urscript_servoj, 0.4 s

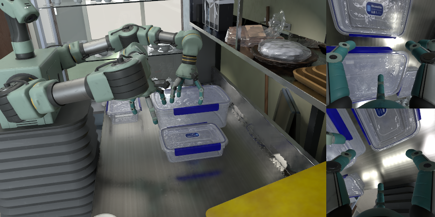R joints 105 27 -95 118 -117 94 28, 450 -49 175, 19 13 -97, -80 -56 -23, 124, tips 0 -70 147, 61 35 147, -61 35 146. L joints 105 4 -115 45 -83 107 -143, 597 35 176, -19 -14 -97, -79 -56 24, 124, tips 0 70 147, 61 -35 146, -61 -35 147. Torso joints 362. Base. Camera 384 -1019 645, 10 90 -43, 99 -14 -5
servoj([1.8361, 0.4679, -1.6558, 2.0552, -2.0351, 1.6368, 0.4964]) # right
rq_move(32) # right
set_thumb([0.000, -0.070, 0.147]) # right
set_index([0.061, 0.035, 0.147]) # right
set_middle([-0.061, 0.035, 0.146]) # right
servoj([1.8397, 0.0692, -2.0089, 0.7921, -1.4552, 1.8741, -2.4982]) # left
rq_move(33) # left
set_thumb([0.000, 0.070, 0.147]) # left
set_index([0.061, -0.035, 0.146]) # left
set_middle([-0.061, -0.035, 0.147]) # left
set_torso([0.362])
set_base([0.000, 0.000, 0.0000])

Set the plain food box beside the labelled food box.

servoj([1.8338, 0.1116, -1.5888, 2.0628, -2.1528, 1.8500, 1.2787]) # right
rq_move(33) # right
set_index([0.061, 0.034, 0.146]) # right
servoj([1.8869, 0.0984, -2.0306, 0.9782, -1.4979, 1.9038, -2.9107]) # left
set_middle([-0.060, -0.035, 0.147]) # left
set_base([0.000, 0.000, -0.0003])
